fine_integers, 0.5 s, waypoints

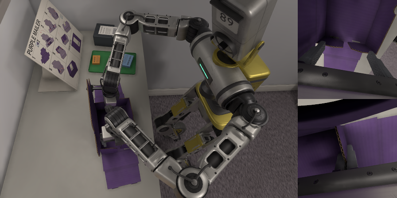R 484 -110 16, 18 0 -98, -3 -100 0, 2. L 467 109 100, 0 -3 -100, -100 5 -1, 101. Base. Camera 495 419 892, -21 -50 -84, -96 27 8
48405,-10975,1642,31273,-433,2778,221,46657,10930,10009,21543,-22585,408,10091,0,0,0

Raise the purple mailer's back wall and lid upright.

48422,-11070,645,31294,-432,2506,2622,47008,12018,6693,21733,-22679,69,10091,15,1,2
